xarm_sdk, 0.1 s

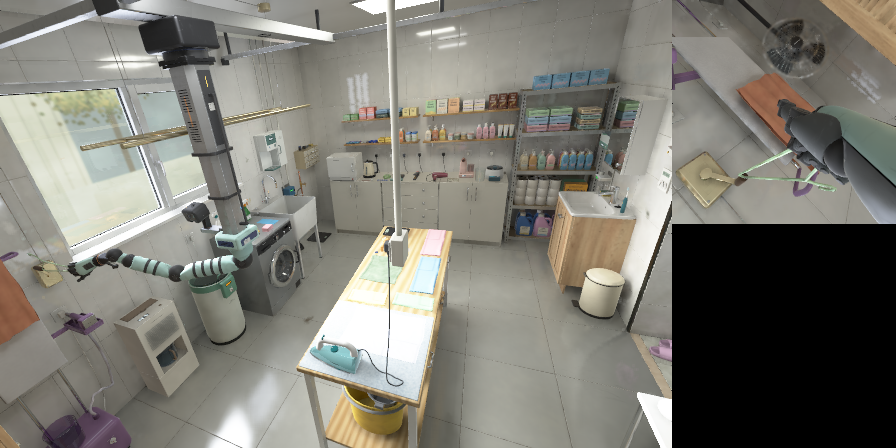R 766 433 1334, 100 -7 -3, 6 96 -26, 0, tips 58 98 79, 23 56 71, 5 53 75, -12 53 76, -29 49 70. Base. Camera -1203 1159 2083, 41 -82 -41, -91 -40 -11
arm.set_servo_cartesian([765.9, 433.0, 1334.4, -97.4, 74.9, -101.1])
arm.set_gripper_position(0)
arm.move_thumb(58.1, 98.5, 79.0)
arm.move_index(22.8, 55.9, 71.3)
arm.move_middle(5.0, 53.3, 75.4)
arm.move_ring(-12.3, 53.5, 75.6)
arm.move_little(-29.2, 49.0, 69.7)
base.move(0.0, 0.0, 0.0)

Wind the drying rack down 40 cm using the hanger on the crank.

arm.set_servo_cartesian([778.1, 439.8, 1329.6, -94.8, 76.6, -101.7])
arm.move_thumb(58.1, 98.5, 78.9)
arm.move_index(22.8, 55.5, 71.0)
arm.move_middle(5.0, 53.0, 75.1)
arm.move_ring(-12.2, 52.3, 74.9)
